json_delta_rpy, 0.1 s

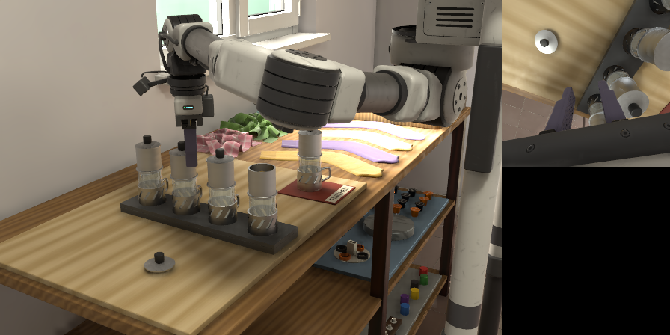R 622 172 197, 0 0 -100, 61 -79 1, 34. Base. Camera -30 996 540, 50 -80 -33, -85 -53 -2

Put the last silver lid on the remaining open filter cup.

{"arm": {"position": {"x": 0.6, "y": 23.0, "z": -16.2}}}
